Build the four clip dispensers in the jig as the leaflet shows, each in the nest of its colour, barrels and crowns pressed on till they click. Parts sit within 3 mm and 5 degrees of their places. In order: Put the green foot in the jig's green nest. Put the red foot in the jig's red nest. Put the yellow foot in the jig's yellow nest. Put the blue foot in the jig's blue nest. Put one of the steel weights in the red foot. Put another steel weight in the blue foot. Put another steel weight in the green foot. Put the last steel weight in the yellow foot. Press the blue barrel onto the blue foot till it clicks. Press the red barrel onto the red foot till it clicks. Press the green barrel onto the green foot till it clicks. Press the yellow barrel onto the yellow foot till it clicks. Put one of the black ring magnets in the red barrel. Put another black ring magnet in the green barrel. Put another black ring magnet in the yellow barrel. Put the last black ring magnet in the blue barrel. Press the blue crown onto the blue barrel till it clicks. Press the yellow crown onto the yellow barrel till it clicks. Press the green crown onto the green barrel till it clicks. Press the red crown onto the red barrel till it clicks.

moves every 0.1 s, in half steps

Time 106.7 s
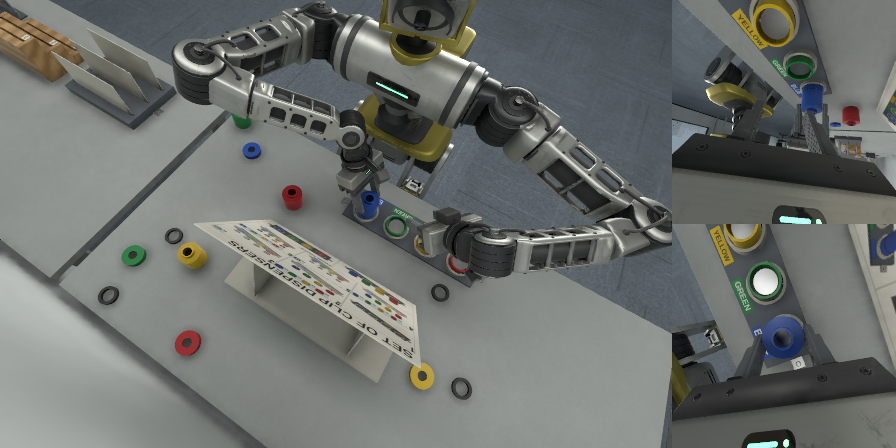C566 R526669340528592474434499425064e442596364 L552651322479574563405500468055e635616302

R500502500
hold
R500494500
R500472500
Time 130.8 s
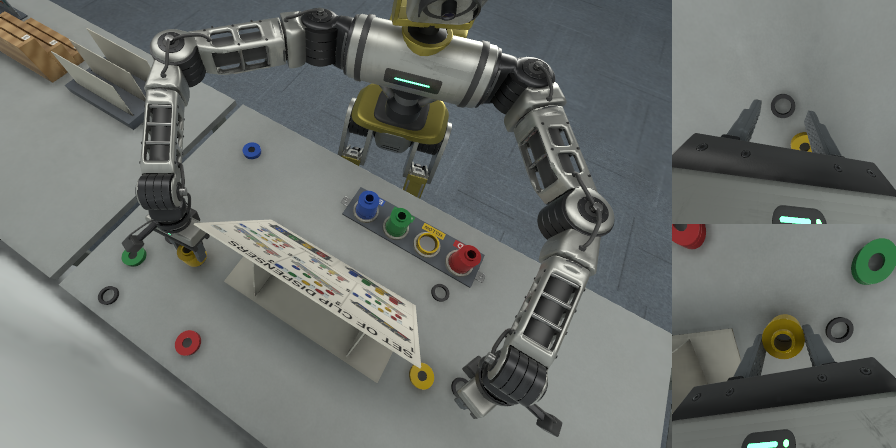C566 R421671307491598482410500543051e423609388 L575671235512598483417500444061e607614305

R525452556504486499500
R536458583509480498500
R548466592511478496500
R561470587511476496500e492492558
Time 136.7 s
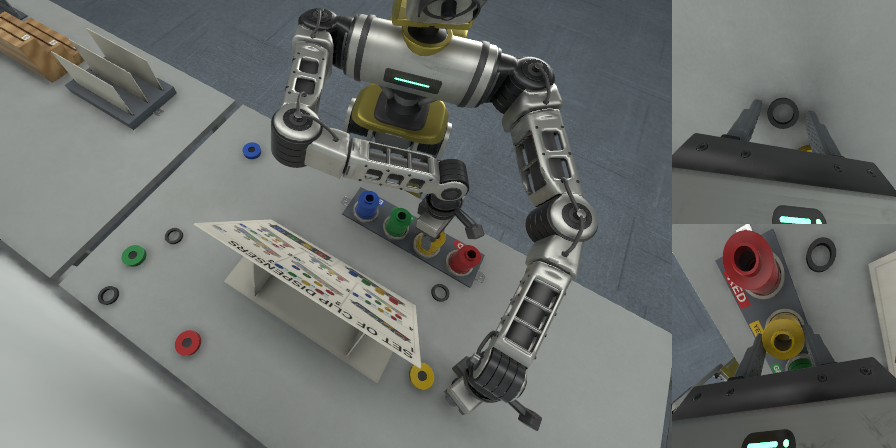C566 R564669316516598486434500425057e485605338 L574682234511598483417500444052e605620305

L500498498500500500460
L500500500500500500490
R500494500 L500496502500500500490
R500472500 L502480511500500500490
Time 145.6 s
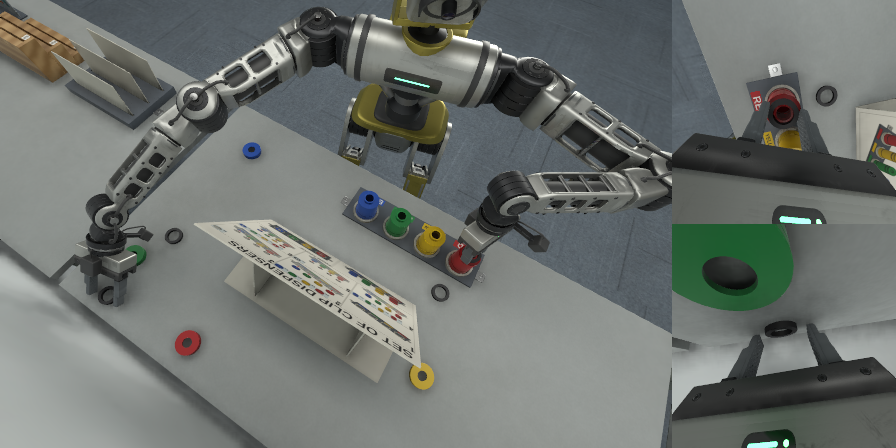C566 R373681280474570433593500464062e433624371 L584662304511598483417500444040e649611323

R500502500 L500510500
hold
hold
hold
R500500500498500500460 L500502500500500500515
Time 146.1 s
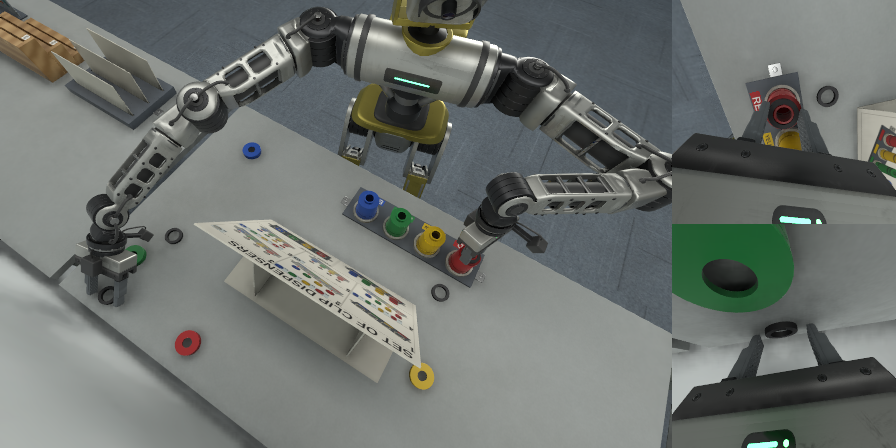C566 R373681280474570433593500464062e433624371 L584663304511598483417500444040e649612323

R500500500498500500460
R498500500500500500460
hold
R502484500500498500500 L500486500502502500500
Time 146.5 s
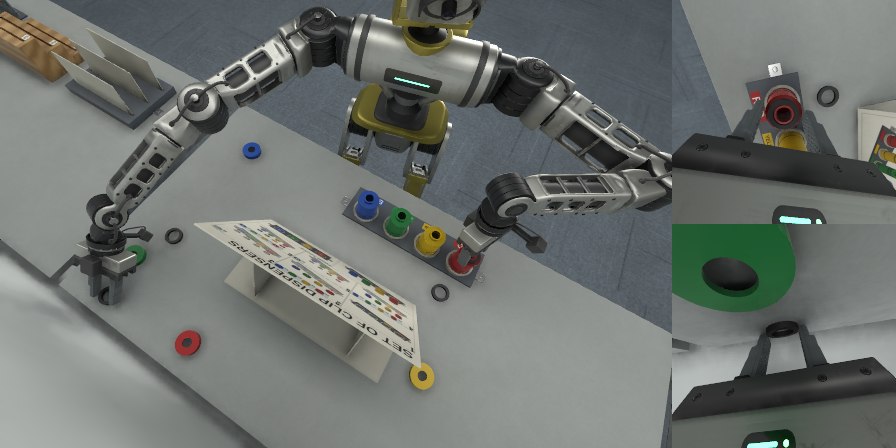C566 R373681280474569433593500464040e433624370 L584664304511598483417500444055e649612323

R504458503500492500500 L498462500504508501500
R511434515500484500500e466448544 L487454483505516503507
R528422532500474500500 L468468458507524506500
R541428556500468500500 L454484439511530506500
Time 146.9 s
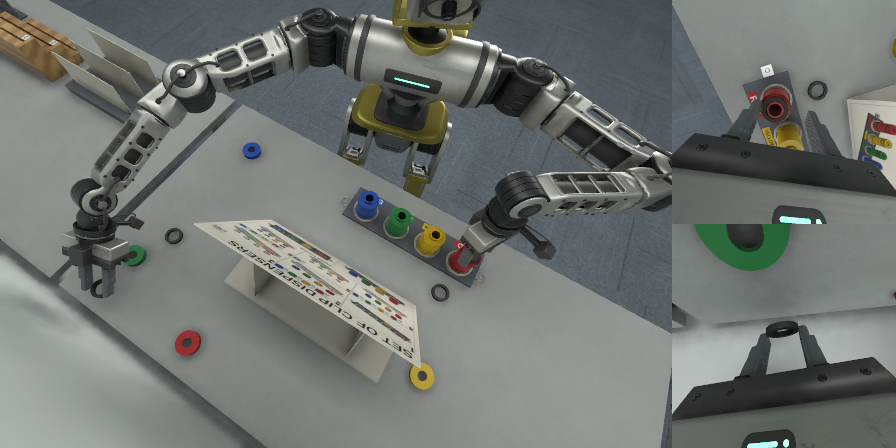C566 R376668284481569430597500475040e426615380 L580656300507599486411500454062e647610322

R554442573500466500500 L447492432511534504500
R562462585500464498500 L452514439511534504500e453498470
R567476590500464498500 L466548458511534504500
R568486592500464498500 L483568476512532502500
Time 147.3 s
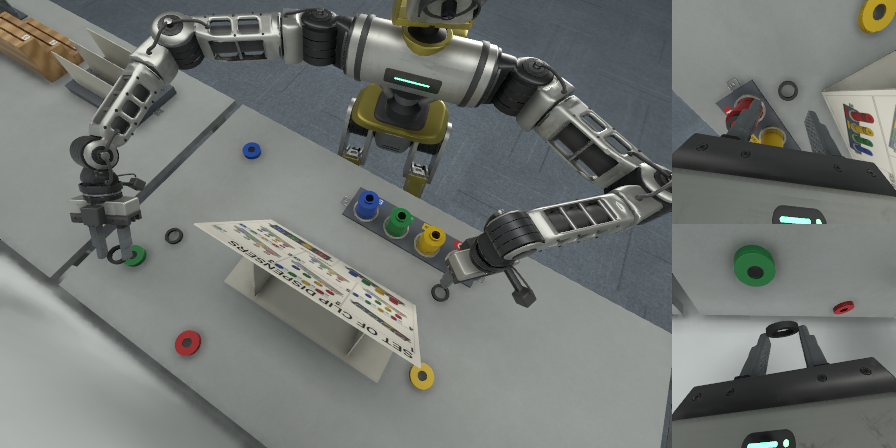C566 R387659298497569428600500496040e419609405 L571658288502600493403500475062e638610315

R570494593500464500500 L493568492510526502500
R573498591500464500500 L496552499506520501500
R580498586500464498500 L500530500504512501500
R585500581502464498500 L500514500
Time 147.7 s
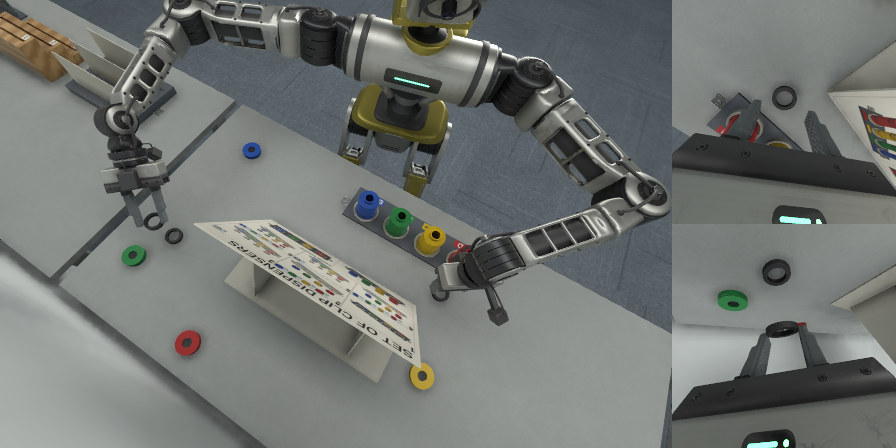C566 R404658320518569430597501525040e420611426 L569671287500600500400500493062e636615314

R591500574502464500500
R599502566500464500500
R605500557500464498500
R609500547500464498500e515508536
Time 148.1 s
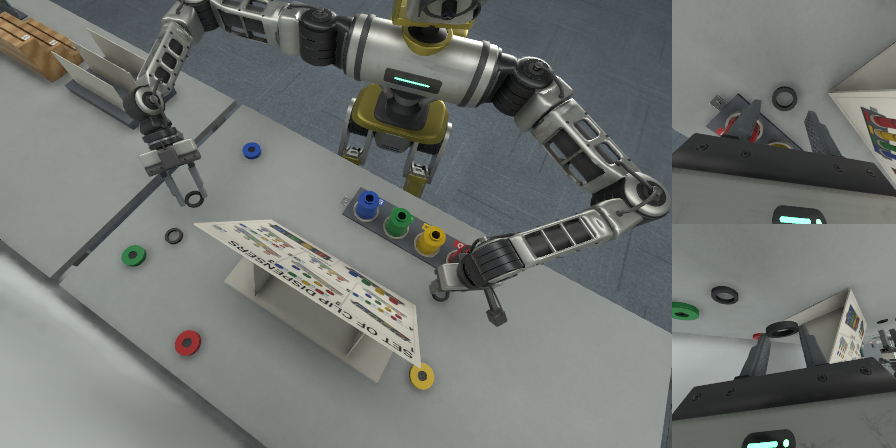C566 R425658334535569437587501549040e424612439 L569671287500600500400500493062e636616314

R611500538500464500500e510508521
R613502528500464500500e504506509
R614500520500466500500
R616500514502466498500
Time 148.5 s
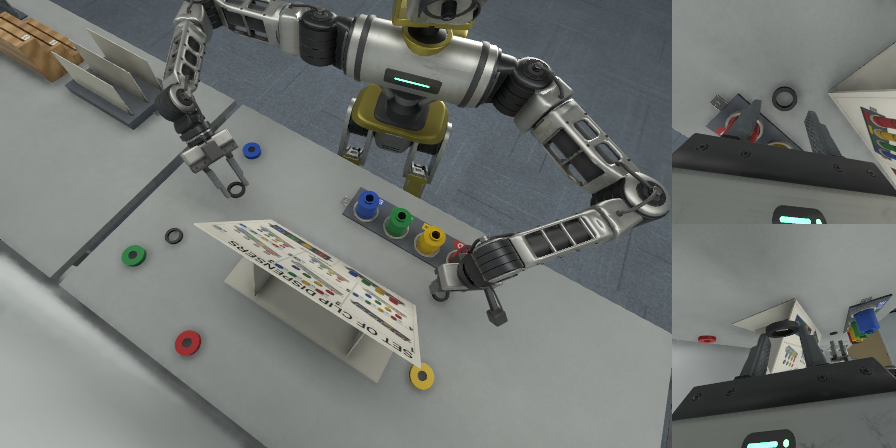C566 R450658341550569448572501570040e425613441 L569671287500600500400500493062e636616314

R615498508502464498500
R616498504500464500500
R614498502498466500500
R613496497500466500500
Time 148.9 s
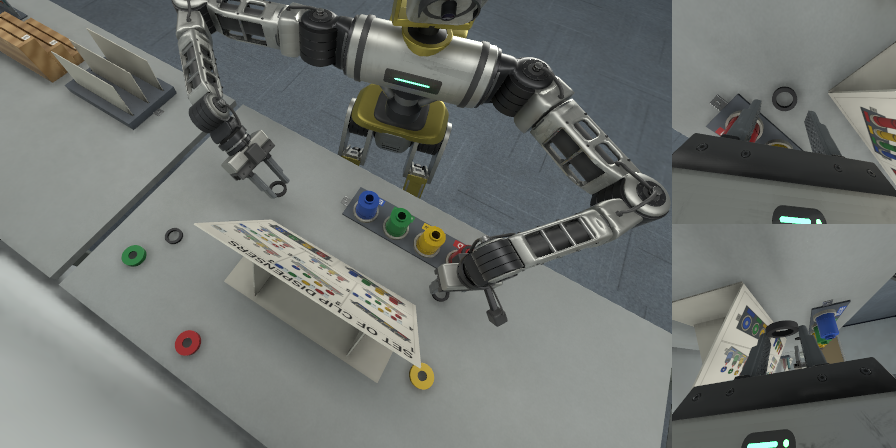C566 R475658342561570463551501586040e422612431 L569671287500600500400500493062e636616314

R611494495500466498500
R610494491500466498500e489484396 Le502500500
R611492489500466500500e496478383
R610490484500466500500
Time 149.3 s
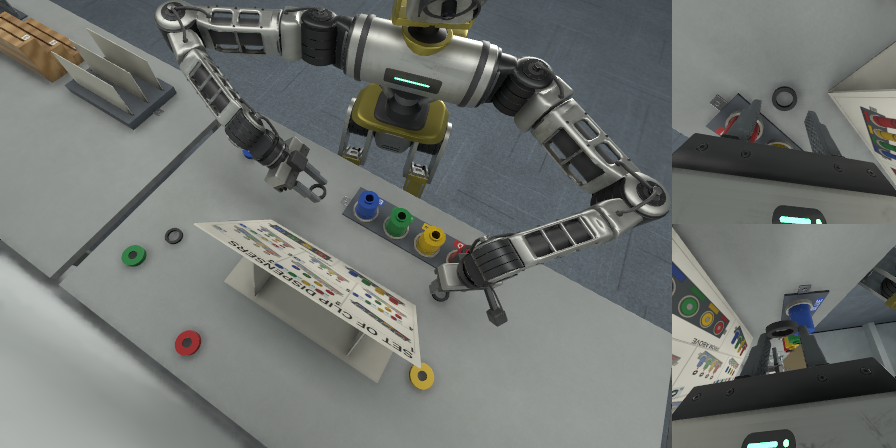C566 R499657340569570480527500596040e419609409 L569671287500600500400500493062e636616314

R608490480500468500500
R605488475498468500500
R603488475498466500500e550486371
R604490473500466498500
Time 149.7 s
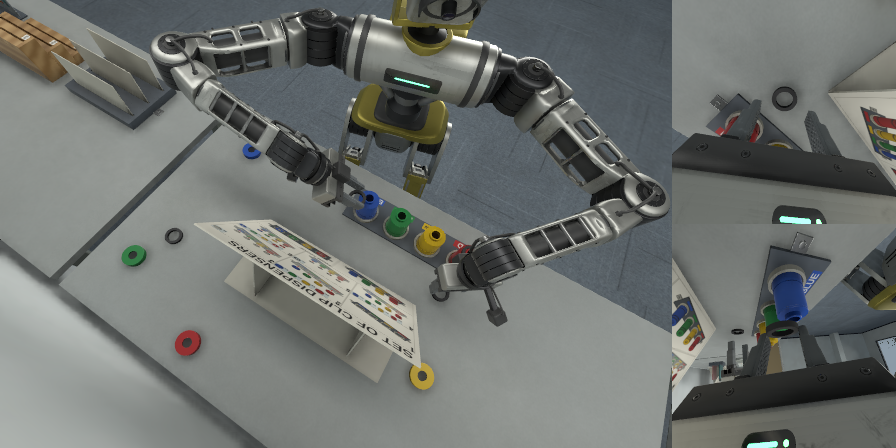C566 R522655335571570499502500600040e426606380 L569671287500600500400500493062e636616314

R604490471500468498500
R596494473500470500500
R578500478498476500500
R555506483498484498500
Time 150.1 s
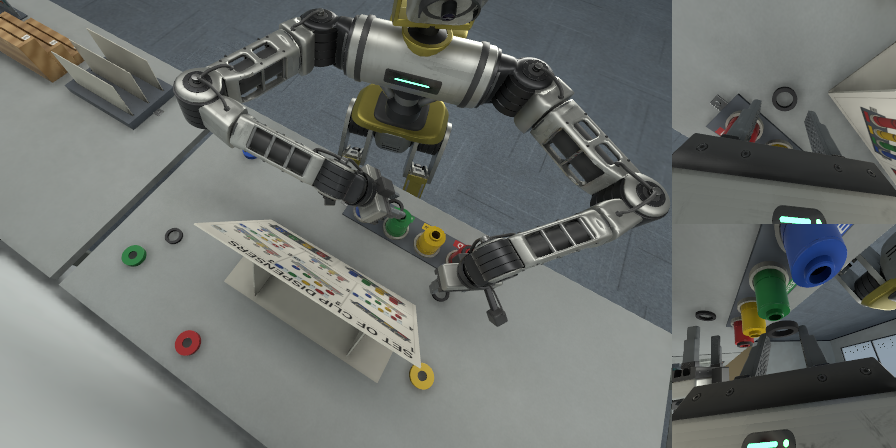C566 R543654330570570515479500598040e442607358 L570671287500600500400500493062e636616314

R529508490
R511506496500498500500
hold
hold
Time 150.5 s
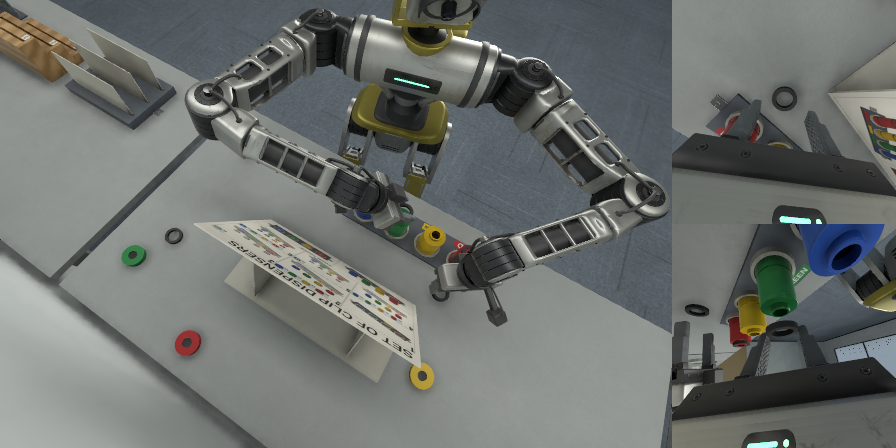C566 R547655329570570517476500597040e446608354 L569671287500600500400500493062e636616314

hold
R500500500
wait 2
R502512500 L500522500
R502522500 L500542500
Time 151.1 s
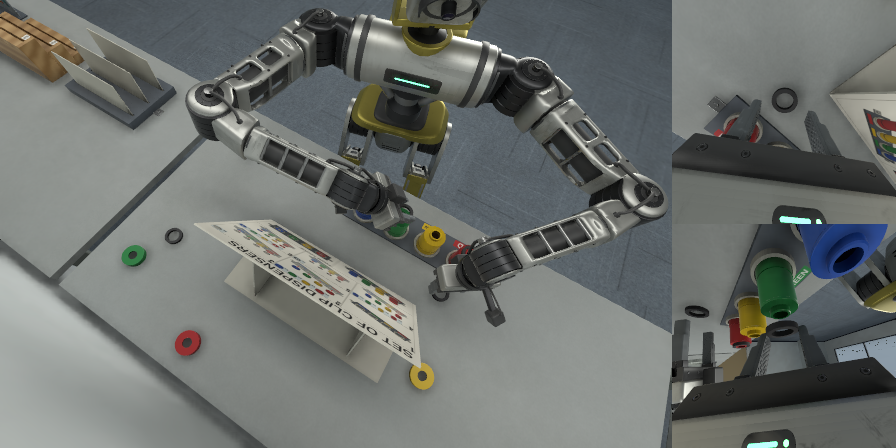C566 R547657329570570517476500597040e446609354 L570674287500600500400500493062e636617314

R502524500 L498548500
R500520500e498506500 L498540500
R500516500e500502500 L500528500
R500514500e498502500 L500516500
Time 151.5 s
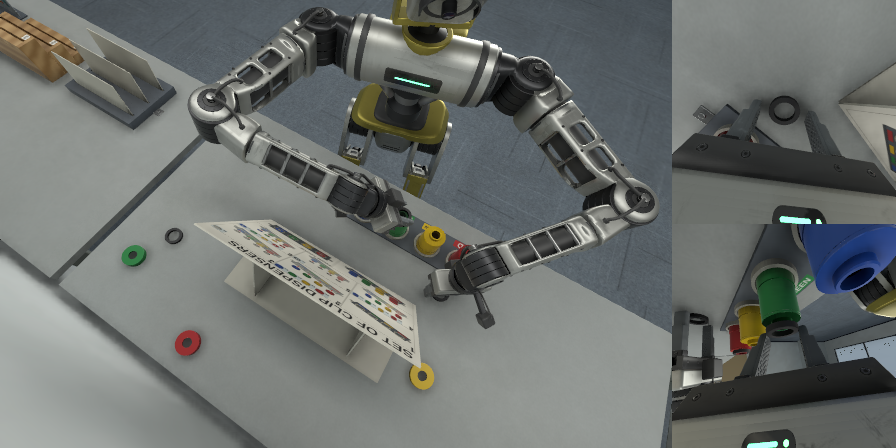C566 R547660329570570517476500597040e446611354 L569681287500600500400500493062e635620315

R500512500 L500506500
R500508500
R500506500
hold
hold
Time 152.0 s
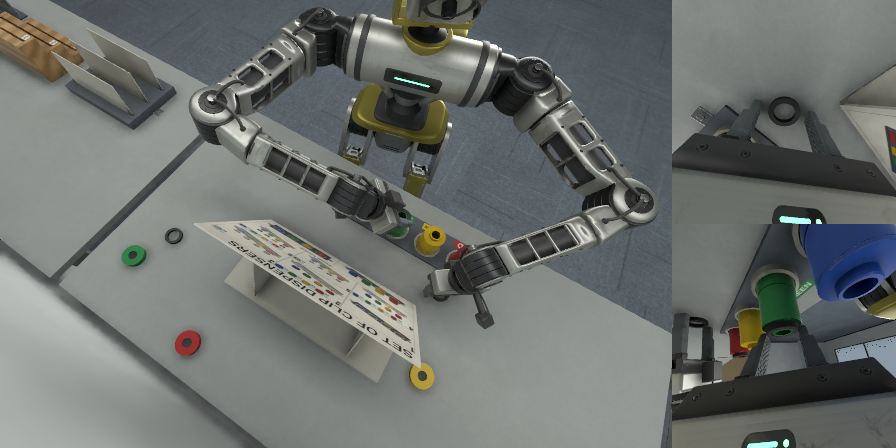C566 R547662329570570517476500597040e447611354 L569682287500600500400500493062e635620315

R500502500500500500515 L500500500500500500460
L500500500500500500460
L500500500500500500460
L500500500500500500490
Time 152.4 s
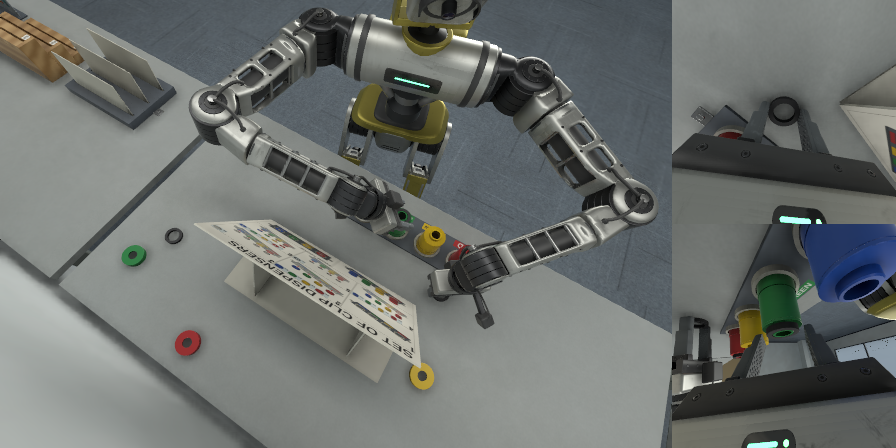C566 R547662329570570517476500597055e447611354 L569682287500600500400500493040e636620315

R496486501 L500486500500500500490
R487464501500500502500 L500464500500500500490
R462454506498500508507 L500438502
R426464513496498511500 L499416504
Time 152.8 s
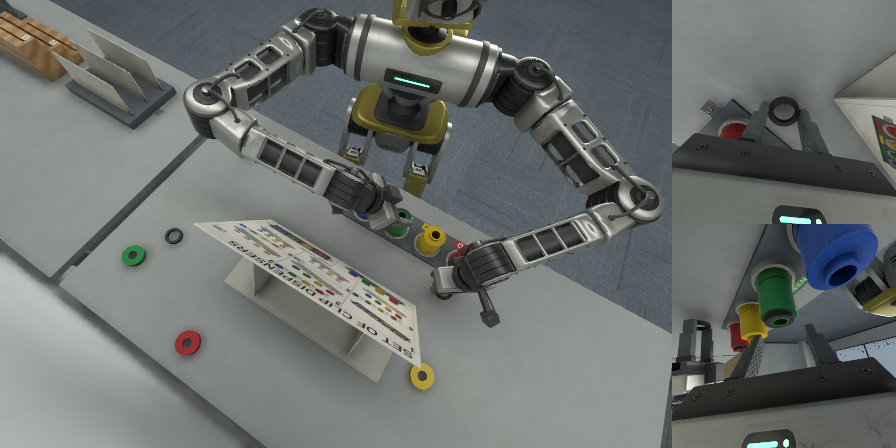C566 R545657329569571517476500597058e444607356 L569677287500600500400500493040e636617315

R400480518495496513500 L498406510
R390494520497496516500e445476566 L496408520e501460496
R390500520496496518500 L493430542e500468500
R390502520496496518500 L487466569
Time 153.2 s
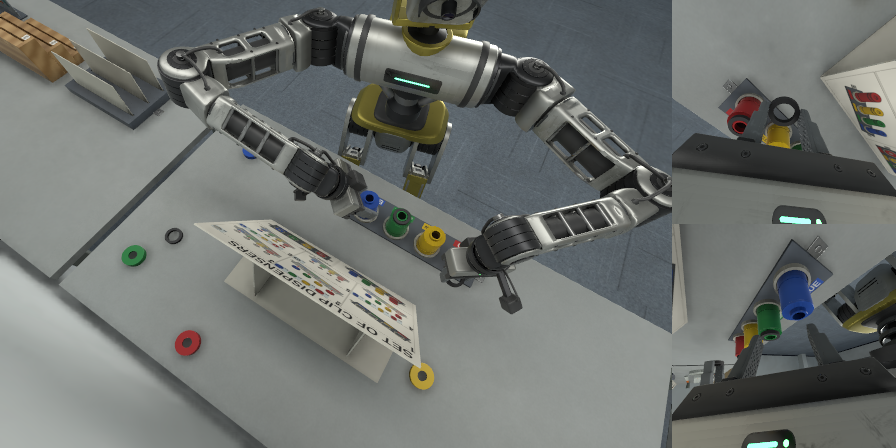C566 R521654333559579515474501597062e432602370 L568656292500600500400500493040e637610315

R388504519497496516500 L485490589
R388504517497494516500 L484496595
R388504515496494518500 L486496585e496488499
R386504515496496518500 L488500567e493490496
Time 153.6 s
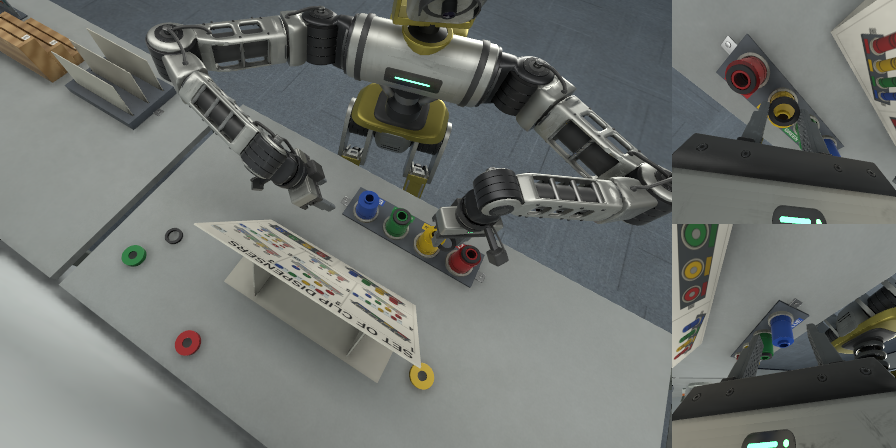C566 R497654337549586514471501596062e424602385 L565655311500600499400500493040e637608315

R386504515496496518500 L490506545
R387502513494496517500 L495510522
R385504511494496517500 L499510506
R386502507496496518500e492498545 L500504500
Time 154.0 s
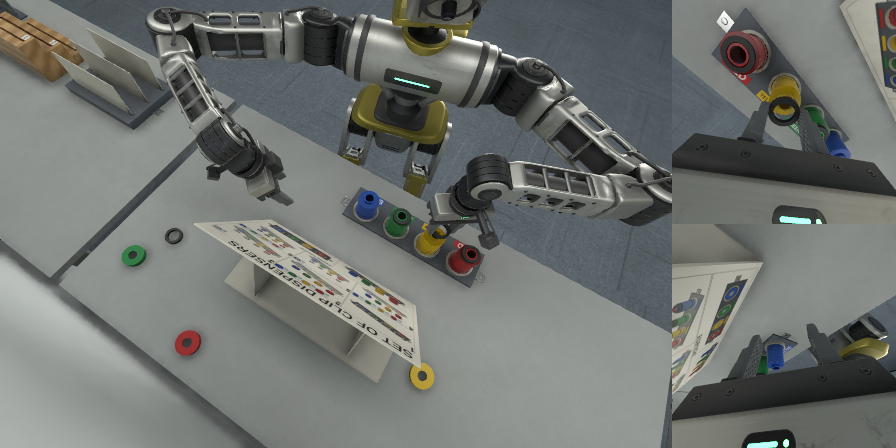C566 R472655340538592512468501595062e420604399 L564656317500600500400500493040e636609314

R385502502497496516500
R385502494495496515500
R386504488494496517500
R388502478494496517500
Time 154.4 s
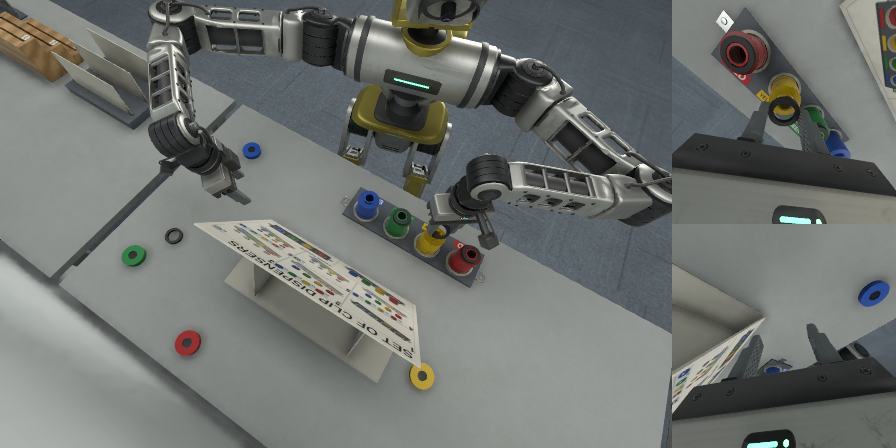C566 R448655340527596509466501594062e419604405 L564656317500600500400500493040e636609314

R390502471494496517500
R392502461494496517500e503490474
R395506453494496517500e506488462
R399510448494496517500e508492451
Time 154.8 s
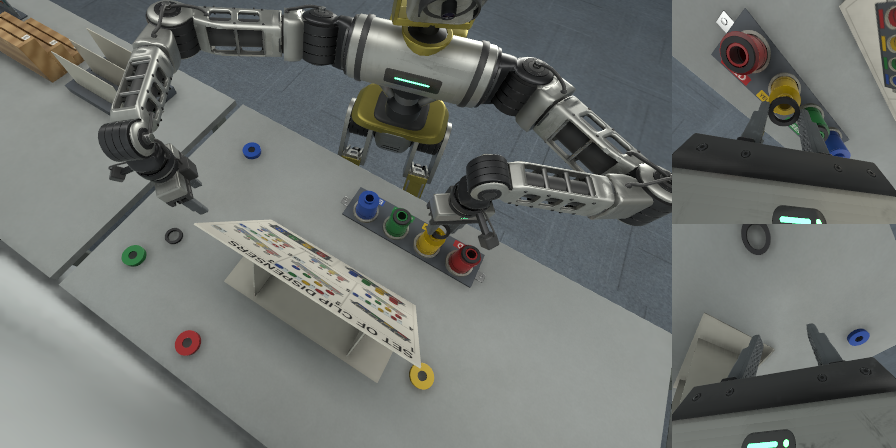C566 R424655332516599506463501593062e420603401 L564656317500600500400500493040e636609314

R403526447494496517500e511500449
R410544450492496517500
R430558463492496517500
R456564474495498515500
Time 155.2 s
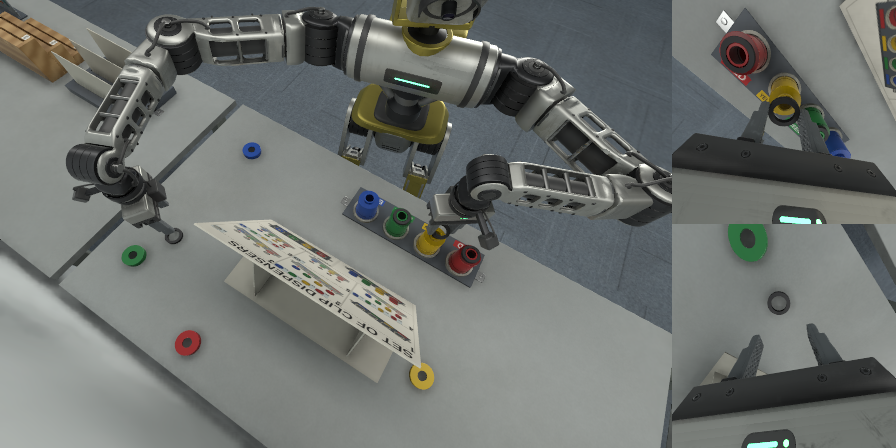C566 R406663323505600502461500592062e422605391 L564656317500600500400500493040e636609314

R479552485496498511500
R491532494
R496516497
hold
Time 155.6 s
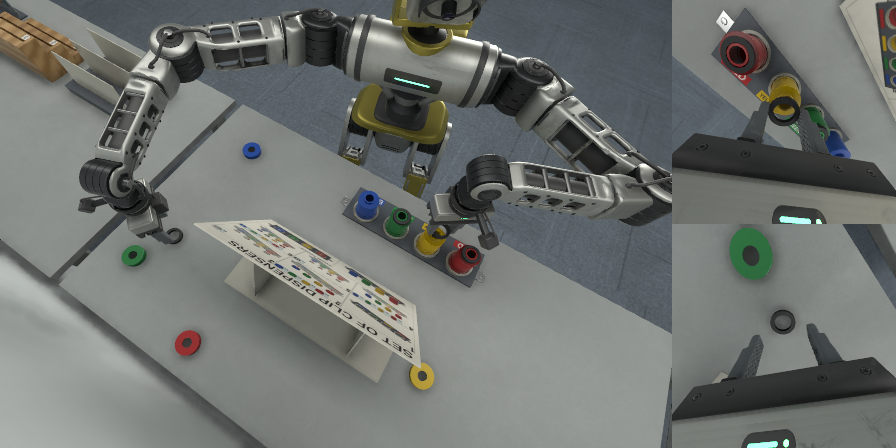C566 R403671321500600500460500592062e422607390 L564656317500600500400500493040e636609314

hold
hold
hold
hold
R500520500 L498512500
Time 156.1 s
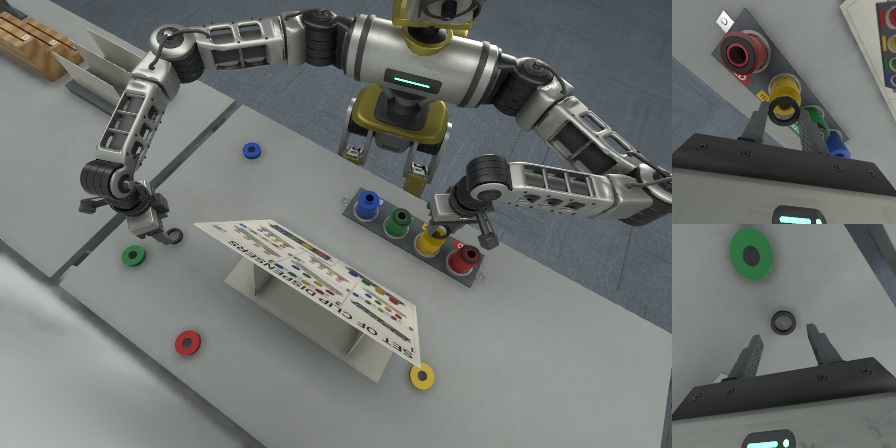C566 R403672320500600500460500592062e422607389 L564656317500600500400500493040e636609314

R500540498 L498524500
R500548498 L498526500
R500540498 L500520500
R500526500 L500516500
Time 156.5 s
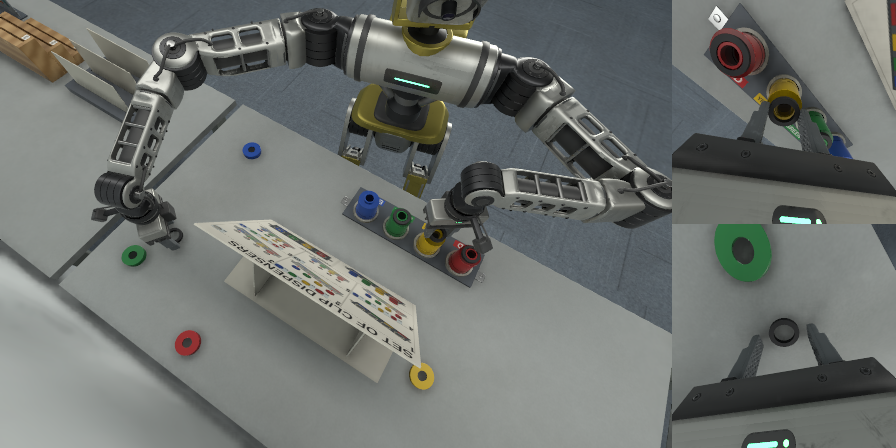C566 R403681320500600500460500592062e423610388 L564662317500600500400500493040e636611314

R500514500 L500514500
L500512500
L500508500
R500500500 L500504500
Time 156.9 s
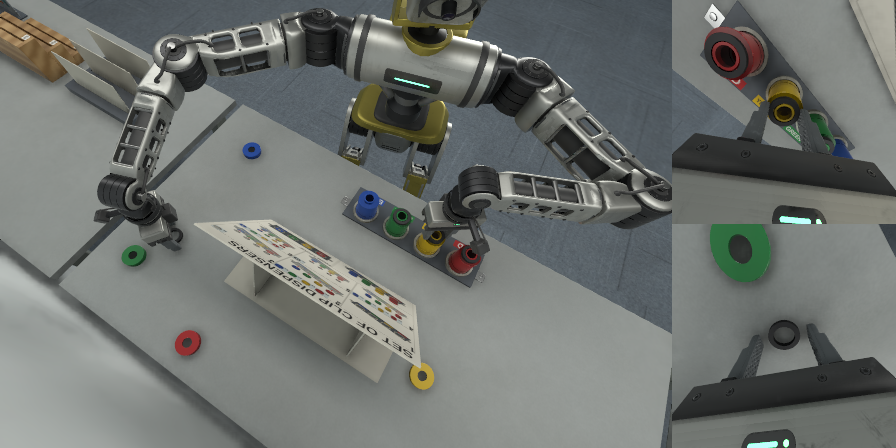C566 R403682320500600500460500592062e423611388 L564664317500600500400500493040e636612314

hold
hold
R500500500500500502460 L500500500500502500514
R500500500500500502460
R500500500500500500460 L500500500500500500500
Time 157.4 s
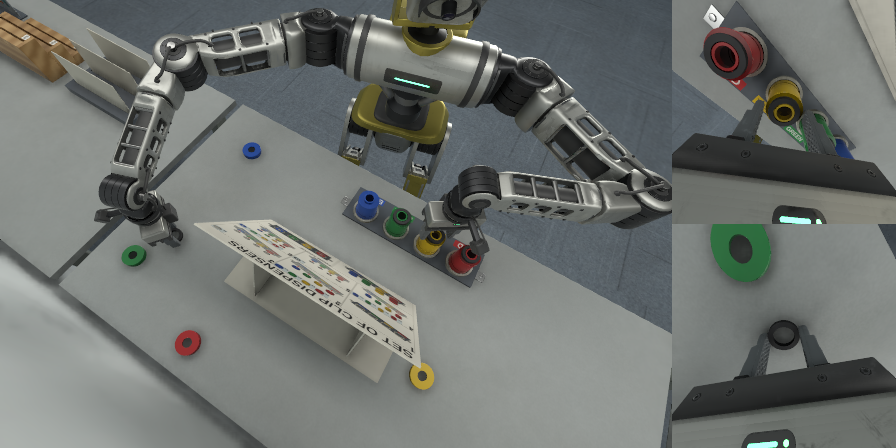C566 R403682320499600500460500592041e423611388 L564664317500600500400500494054e636612314

R500500500500500500490
R507490506500500500490 L501488494
R518470514500500500490 L501468486
R537460530 L500466459496504499517
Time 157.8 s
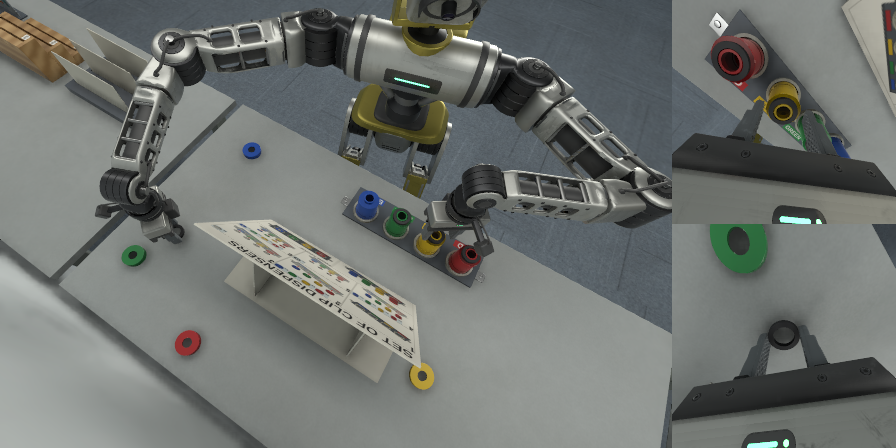C566 R405679322499600500460500592041e422610391 L564661315500600500400500494054e636611314

R563464548 L504486423494508499500
R581474560 L509506398494510501500
R587478563 L517516391492510500500
R589480562 L521520390490510500500
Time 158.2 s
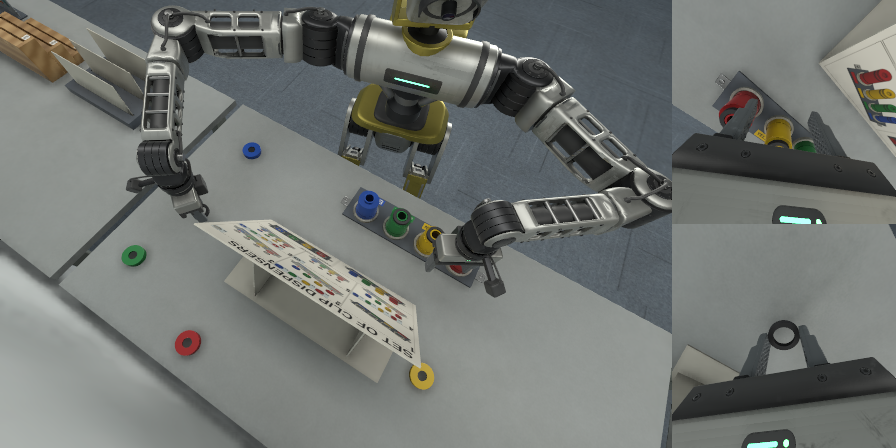C566 R423672335499600499460500592041e419608405 L566661293500600494400500501071e636611314

R595480553e499492543 L523522392492510500500
R601480544 L520524394492510500500e489500494
R606480533 L511524392490510500500
R605480524 L496520391490510500500
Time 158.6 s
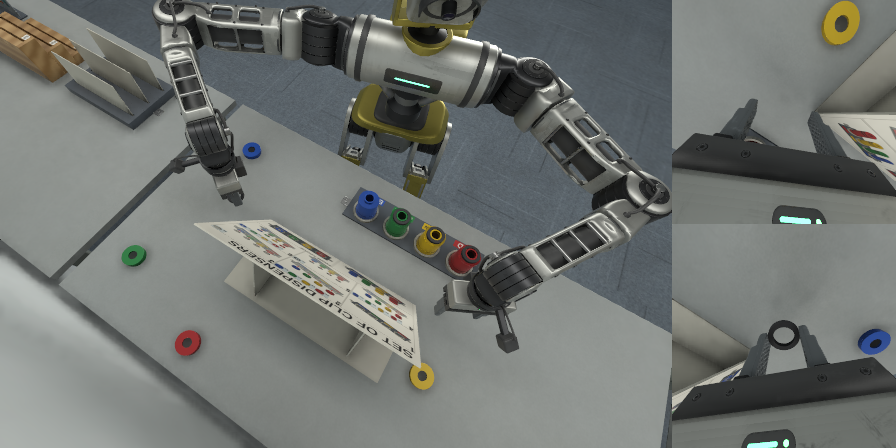C566 R442668343499600499460500592041e419607411 L570665272499599490400500508071e633612313

R607480515 L482522394490510500500
R609480505 L462522398490510500500
R610480501 L447520405491510502500
R609480496 L439516420491510502500
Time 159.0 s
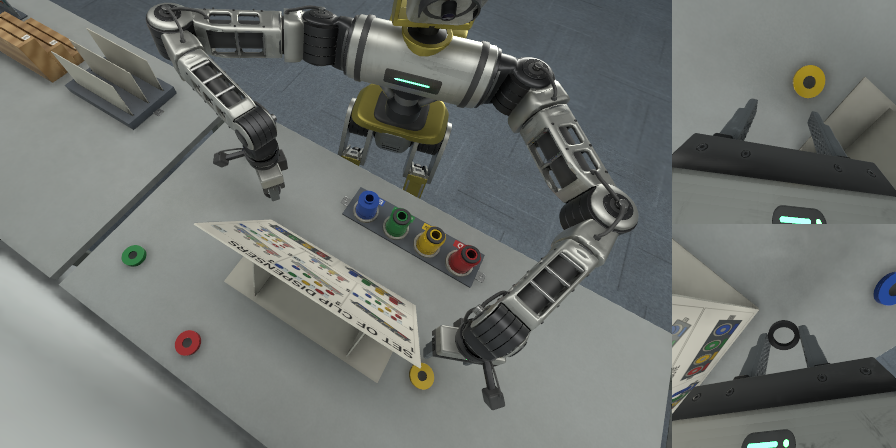C566 R468664345499600500460500592041e420604400 L561670248497599484401500516071e618614307

R609480495 L441510441492508500500
R609480495e534468405 L453506461492506500500
R609480495e545464403 L472504480
R610480493 L485502493
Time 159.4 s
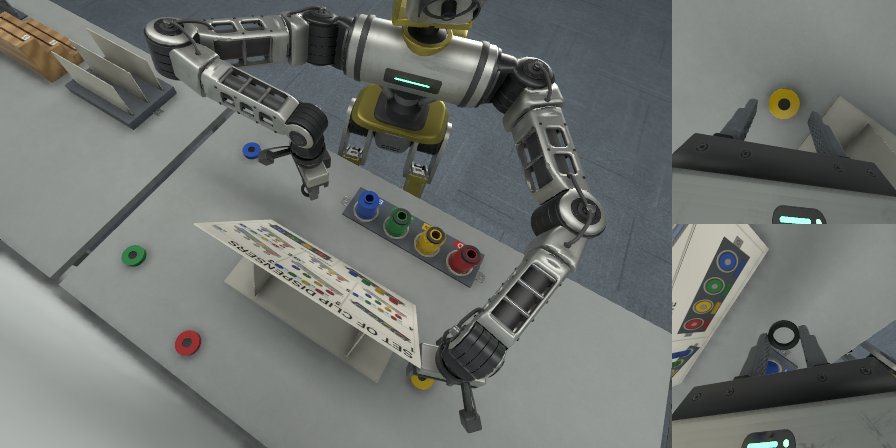C566 R492659344499600500460500592041e428597380 L553671241496598480402500520071e604615305

R610480491
R608482490
R609484488
R598488490e580480431
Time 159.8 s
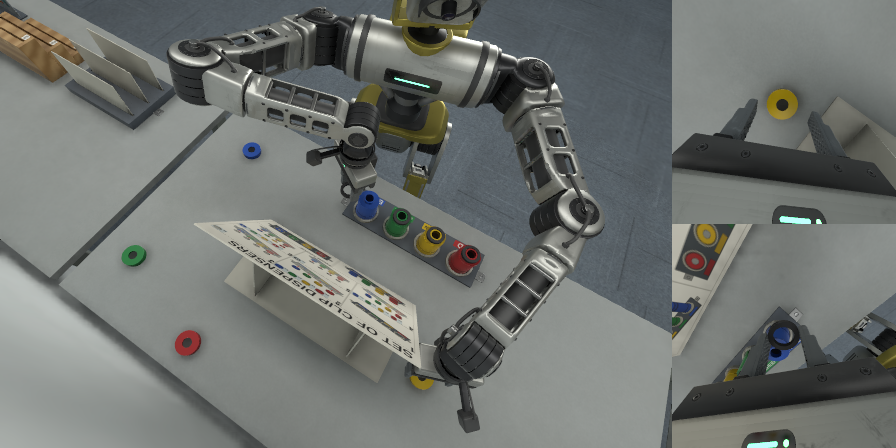C566 R515655341499600500460499592041e444592359 L552671241496598480402500520071e603615305

R581496493e568484449
R554504495e548494467 L500500500
R528508496
R511508498
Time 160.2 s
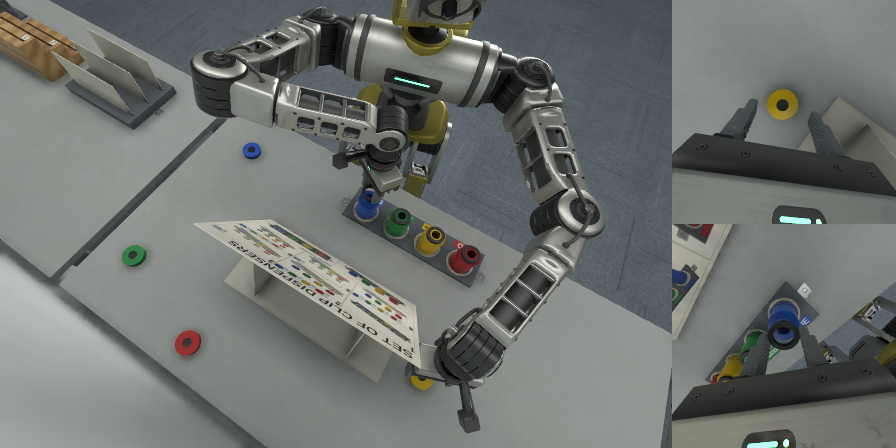C566 R525656340499600500460500592041e455590351 L552671241496598480402500520071e603615305

hold
hold
hold
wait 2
R498510500500500498500
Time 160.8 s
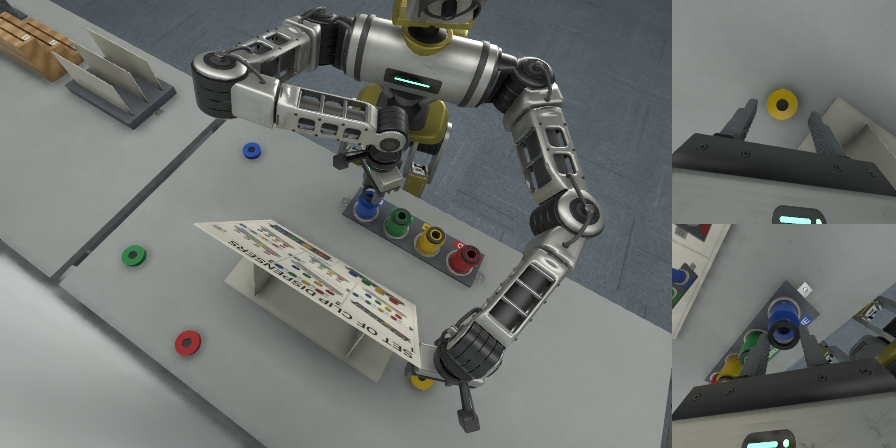C566 R526657340500600500460500592041e455591351 L552671241496598480402500520071e603615305

R498520500
R498524500
R500520500
R500516500
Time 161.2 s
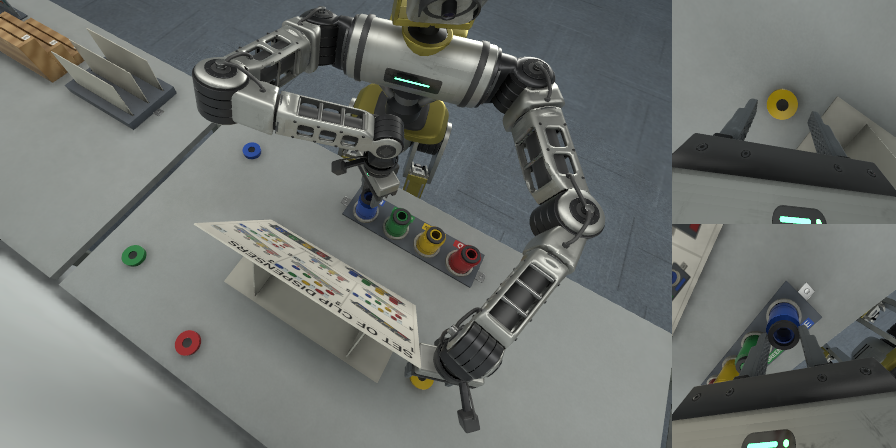C566 R525661340500600500460500592041e455593350 L552671241496598480402500520071e603615305

R500514500
R500512500
R500508500
R500504500
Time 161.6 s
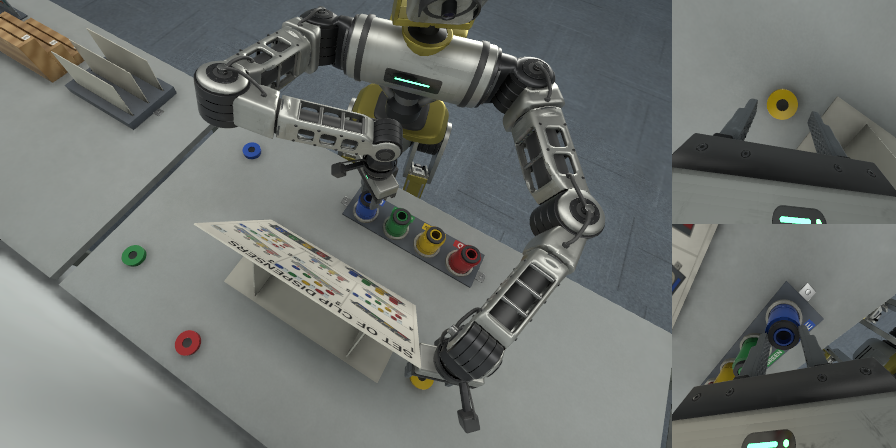C566 R525664340500600500460500592041e455595350 L552671241496598480402500520071e603615305

hold
hold
R500500500500500500514
hold
hold
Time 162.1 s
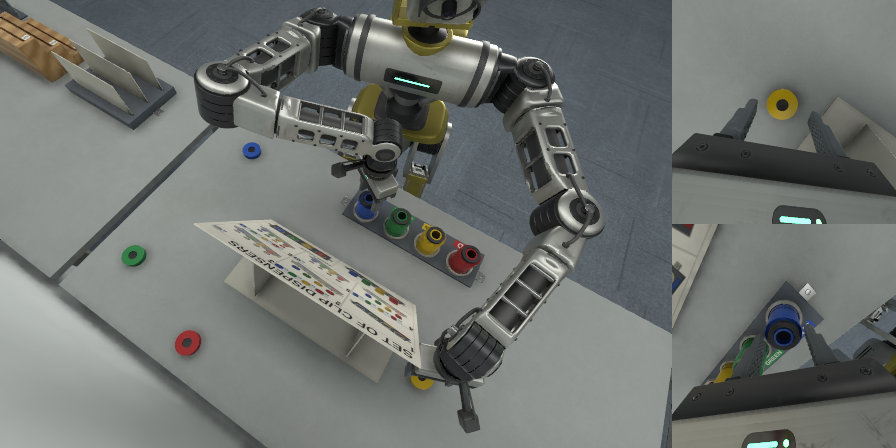C566 R525664340500600500460500592055e455595350 L552671241496598480402500520071e603615305

hold
R498496500
R492476500
R481454504500500498517
R447458511503500496500
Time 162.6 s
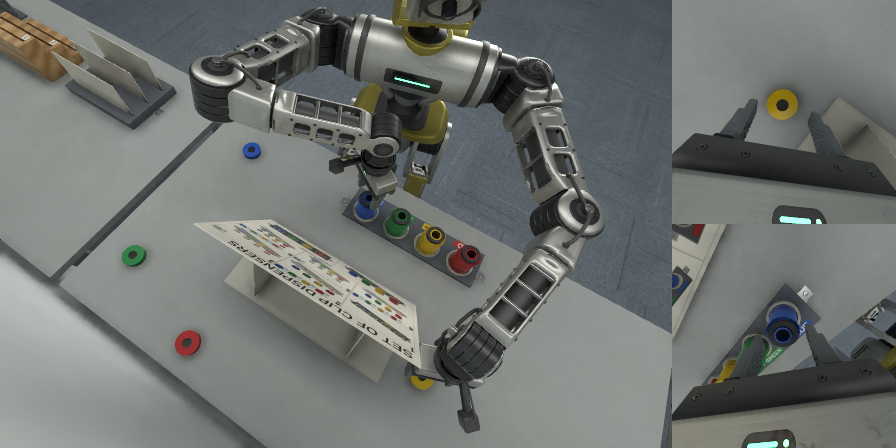C566 R523659341501600500460500592072e453593352 L552671241496598480402500520071e603615305

R413474516503498495500
R395490521504498493500e402510594
R394498527504500493500
R395500533503500495500
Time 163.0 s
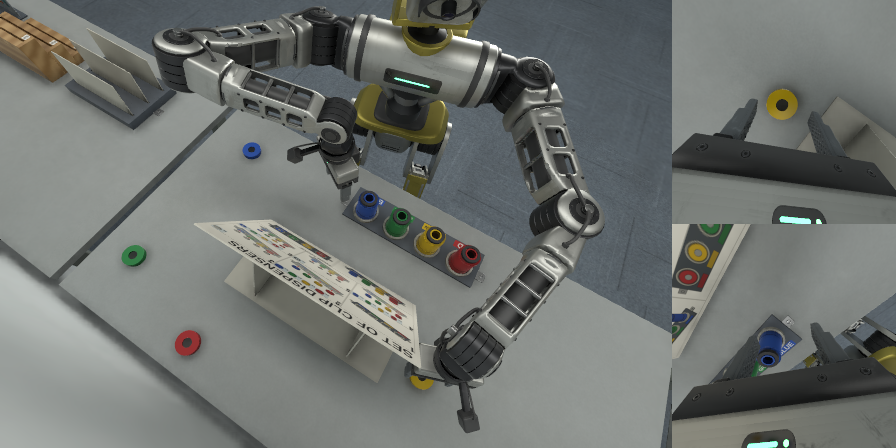C566 R503655345506600502459501591072e433595371 L552671241496598480402500520071e603615305

R398500540503500495500
R400502546503500495500
R401502551505500495500
R404500555505500495500
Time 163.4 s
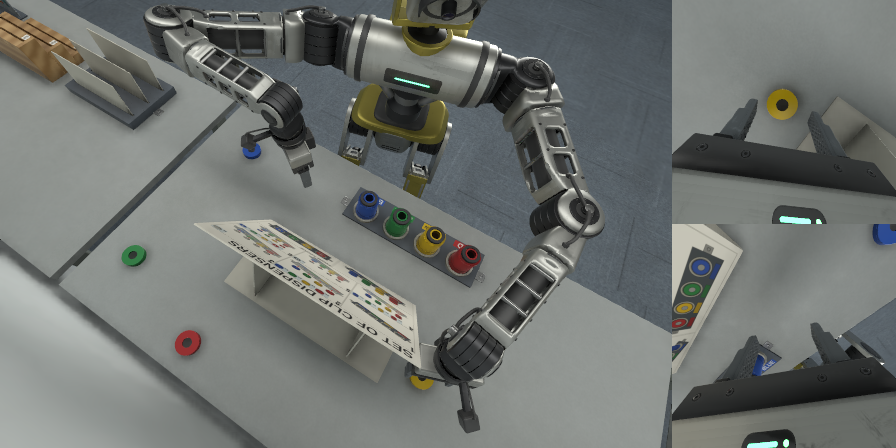C566 R481655355511599504460501591072e420602400 L552671241496598480402500520071e604615305

R408500560503500495500
R411502565503500495500
R414502570505500495500
R419502575505500495500
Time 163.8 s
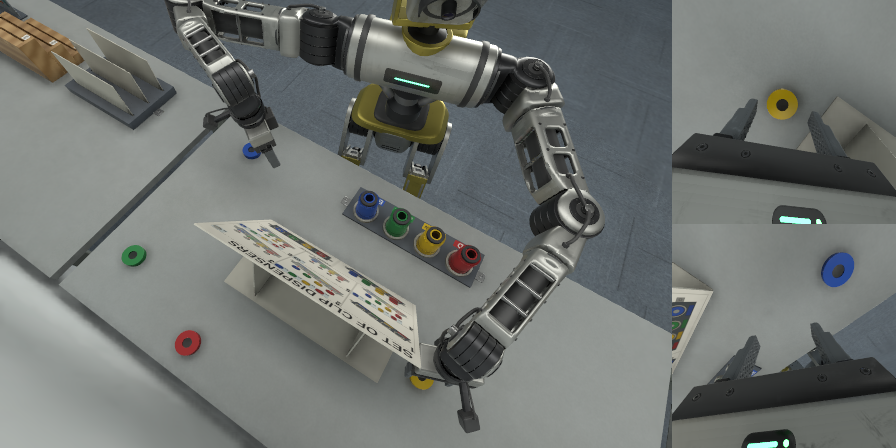C566 R462655369516598506460501591072e421610429 L552671241496598480402500520071e603615305

R422506578503500495500e542538613
R431528575503500495500e546538600
R444552564505500495500e543530579
R464564544505498497500
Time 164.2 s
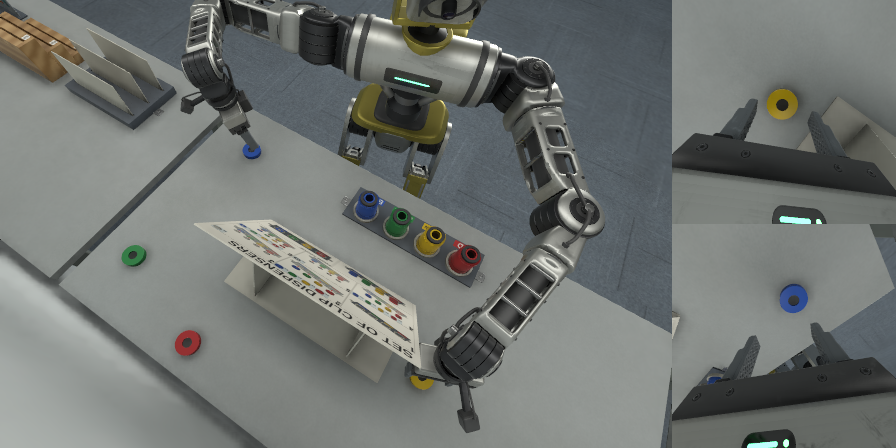C566 R447661384521597508460501592072e430618451 L552671241496598480402500520071e603615305

R481560521502498498500
R492542509502500498500
R498522502
R498508500
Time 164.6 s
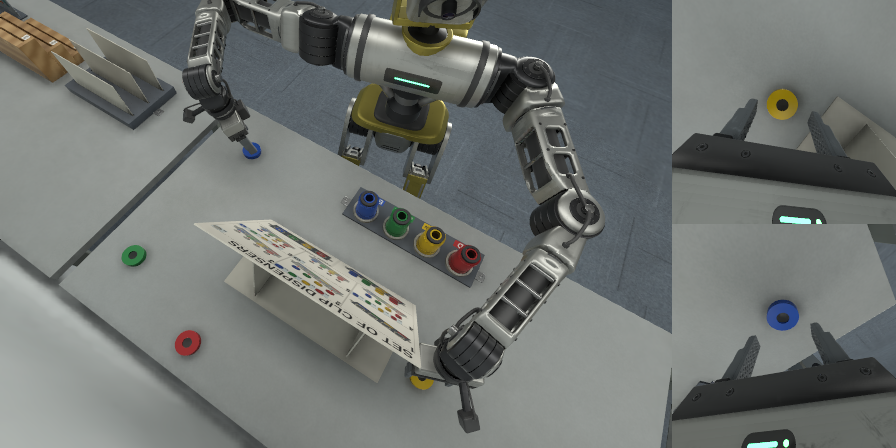C566 R445670387523597510459500591072e432618454 L552671241496598480402500520071e603615305

R500502500
hold
hold
hold
R500520500
